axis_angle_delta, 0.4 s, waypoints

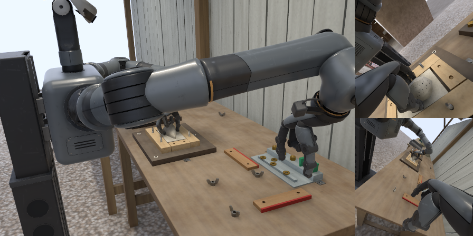R 448 -518 233, -1 0 -100, 15 99 0, 42, tips 17 7 124, 27 85 125, 6 44 75, -13 40 66. L 407 207 65, 0 -4 -100, 100 -1 0, 49, tips 15 -9 124, 26 -76 125, 6 -73 125, -14 -43 57. Base. Camera 23 -981 542, 32 89 -32, 93 -36 -6

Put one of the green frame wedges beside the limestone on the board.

right position: 5.1 4.1 -1.5; rotation: 0.01 -0.03 -1.00 16.7; gripper: 3.5; thumb: 0.0 0.6 0.0; index: 0.0 -0.3 0.0; middle: 0.0 0.0 0.0; ring: 0.0 0.0 0.1
left position: -0.1 0.1 2.6; gripper: 7.3; thumb: 0.1 0.7 0.0; index: 0.2 -1.6 0.0; middle: 0.0 -1.7 0.0; ring: 0.0 0.2 0.8
base: 0.0 0.0 0.0
